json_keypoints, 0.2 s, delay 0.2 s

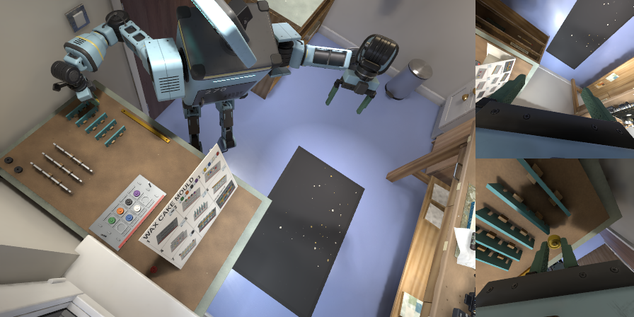R -71 -552 919, -6 20 -98, -99 -12 4, 24. L 402 325 1279, 29 -17 -94, 51 86 0, 110. Base. Camera 746 -341 1974, -32 28 -90, 32 93 18
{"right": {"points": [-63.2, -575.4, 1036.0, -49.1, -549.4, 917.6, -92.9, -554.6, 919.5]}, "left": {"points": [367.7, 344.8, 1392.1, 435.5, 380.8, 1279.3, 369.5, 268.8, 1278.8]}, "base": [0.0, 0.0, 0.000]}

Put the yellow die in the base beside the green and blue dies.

{"right": {"points": [0.1, -569.7, 1038.3, 12.9, -554.5, 918.7, -20.8, -548.2, 920.8]}, "left": {"points": [367.6, 344.8, 1392.2, 435.4, 380.8, 1279.3, 369.4, 268.8, 1278.9]}, "base": [-0.1, 0.0, 0.000]}
